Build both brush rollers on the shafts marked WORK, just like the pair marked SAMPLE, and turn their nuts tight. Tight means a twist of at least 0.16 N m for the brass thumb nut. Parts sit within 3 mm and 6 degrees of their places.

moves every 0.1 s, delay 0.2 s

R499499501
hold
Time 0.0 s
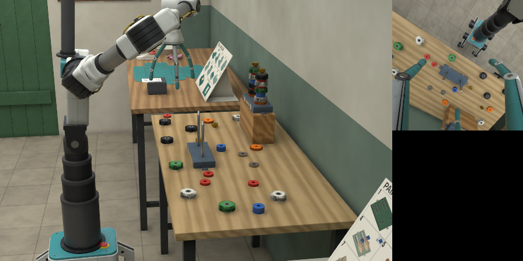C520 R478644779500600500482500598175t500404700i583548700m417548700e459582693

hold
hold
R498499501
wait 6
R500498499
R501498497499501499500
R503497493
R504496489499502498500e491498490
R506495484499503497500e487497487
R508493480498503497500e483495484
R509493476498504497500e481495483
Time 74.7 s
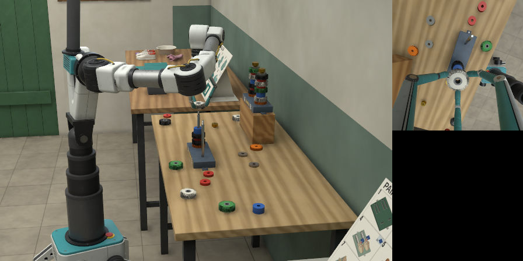C520 R503677806500600500400500505050t500469698i528516699m473516699e494627721

R498523500
R499525500
R499529500t500516497i475487492m525486492e497510493
R498533501e497511492
R498533501
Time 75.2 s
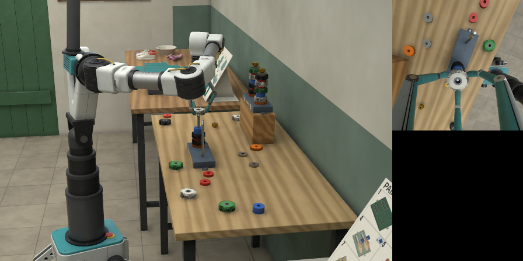C520 R503686806500600500400500505050t500469698i528516699m473516699e494631720

R498529501
R498521500
R499514500
hold
hold
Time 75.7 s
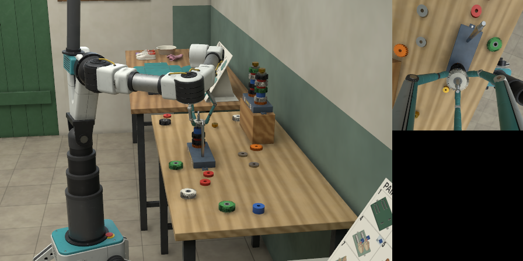C520 R503698806500600500400500505050t500468699i528516699m473516699e493634719

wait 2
R499499501
hold
Rt500512497i481490494m519490494
R498498501t500504500i493497499m507496499
Rt500499500i501500500m499500500
R498497501t500499500i501501500m499501500
R499496501t500499500i501501500m499501500
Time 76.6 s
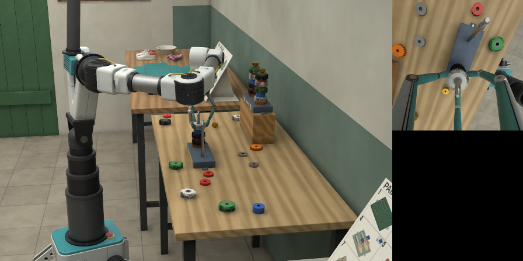C520 R503699806500600500400500505053t500467699i529517699m472516699e493635719

R499491500t500498500i501501500m499501500
R499483500t500494500i505502500m495503500
R498469500t500494500i505503500m494503500
R498457500i504502500
R497453496
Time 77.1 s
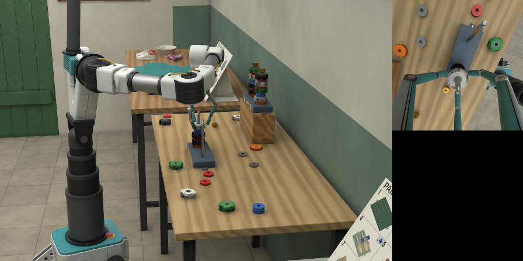C520 R503695806500600500400500505065t500461699i533520699m467520699e493633719

R496455489
R493463475
R491471461
R488481448
R487488440
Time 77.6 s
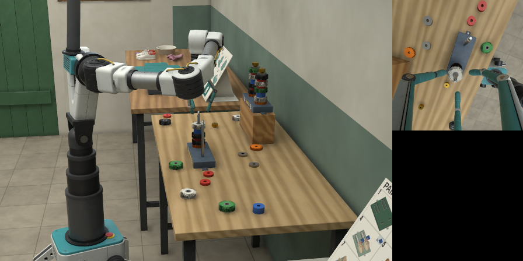C520 R502679800500600500400500506068t500460699i535520699m465520699e491628715

R488496438
R490502439
R493509440
R497515441
R501522442
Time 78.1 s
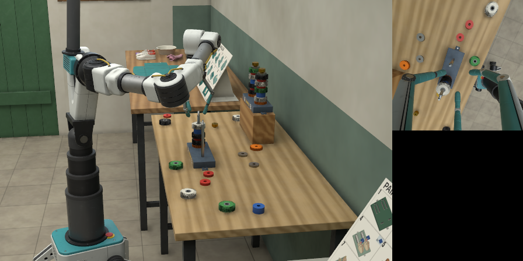C520 R498678777500600501400500505068t500460699i535520699m465520699e475630694

R505528442
R508535443
R511540443
R514544444
R516547446
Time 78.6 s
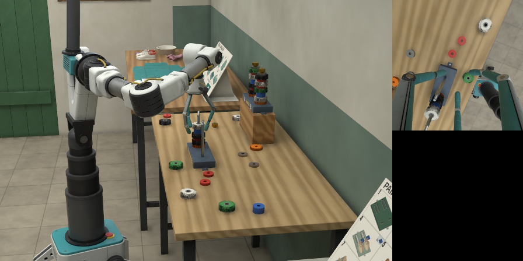C520 R500689754500600500400500505068t500460699i535520699m465520699e455633679

R517550448e465502483
R516551452e472503487
R514547459
R511541468
R506532479
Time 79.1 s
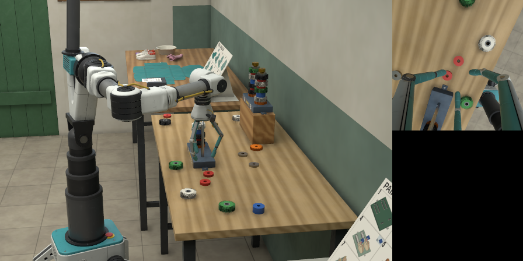C520 R508711732500600500400499505068t500460699i535520699m465520699e442634673

R503523488
hold
R499505498
R499501500
hold
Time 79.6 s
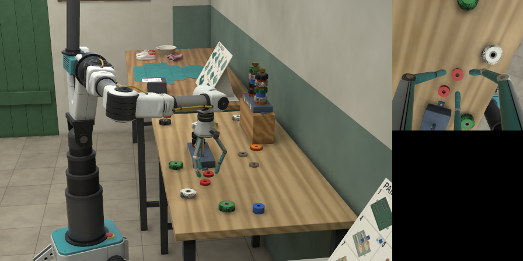C520 R509718728500600500400500505068t500460699i535520699m465520699e441634672

hold
hold
R499505501t500504500i496497500m504498500
R499512502
R499520502t500504500i496498500m504498500
R499524502t500504500i496498500m504497500
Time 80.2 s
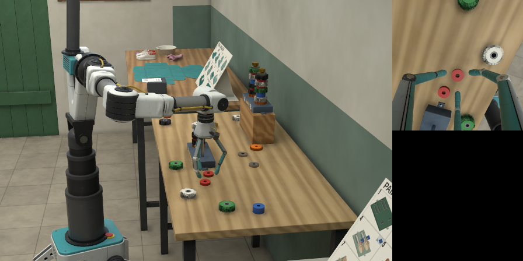C520 R509720728500600500400500505061t500463699i532518699m468519699e441634672

R499522502t500504500m504498500
R499517501t500505500i494496499m506496499
Rt500501500i499499500m501499500
Rt500505499i494496499m507496499
R498500501t500499501i502501501m499501501
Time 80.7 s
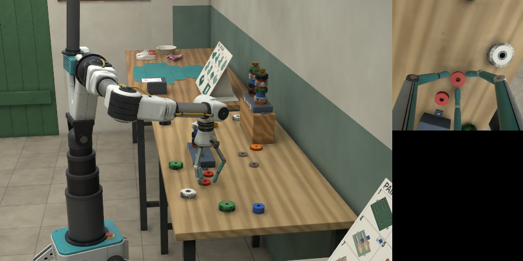C520 R509728728500600500400500505048t500469699i526515699m474515699e443634673

Rt500499501
hold
Ri501501500m498501500
Rt500503500i497499500m503498500
R499499501t500506500i495497500m505497500
Rt500506500
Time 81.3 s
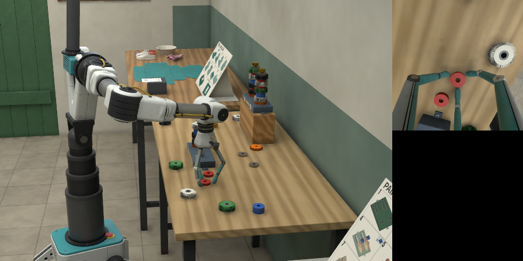C520 R509729729500600500400500505050t500469700i528516700m473516700e443634673

Rt500506500i495497500m505497500
Rt500501500i499500500m501499500
R499500500t500506498i492496497m509495497
R499499500t500513496i483490494m518490494
R499494500t500520493i475485490m525485490
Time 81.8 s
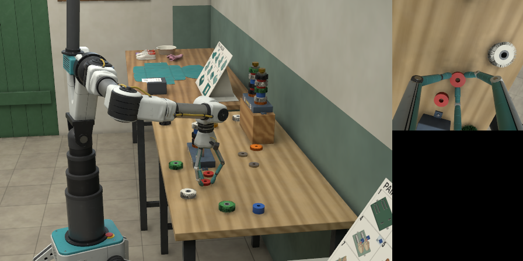C520 R509729729500600500400500505037t500476700i522513700m478513700e443634673

R498485501i477486491
R498471506
R498458512i477485491m523485491
R497448521
R497441528
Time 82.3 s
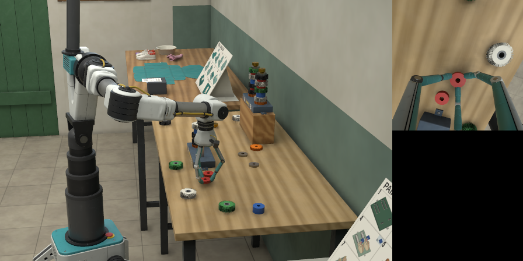C520 R509724729500600500400500505033t500478698i520513699m480512699e442634672

R496439535
R496439539
R495441542
R495443544
R494448546
